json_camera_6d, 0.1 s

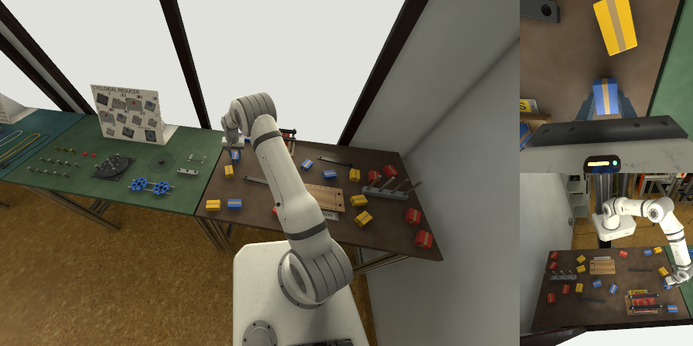R -137 -97 976, 0 60 80, -100 -3 2, 39. Base. Camera 741, 0 -61 -79
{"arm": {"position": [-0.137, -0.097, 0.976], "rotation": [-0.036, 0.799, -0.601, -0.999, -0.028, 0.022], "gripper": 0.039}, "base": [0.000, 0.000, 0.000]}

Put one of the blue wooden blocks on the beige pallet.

{"arm": {"position": [-0.133, -0.099, 0.969], "rotation": [-0.036, 0.799, -0.600, -0.999, -0.028, 0.022], "gripper": 0.031}, "base": [0.000, 0.000, 0.000]}
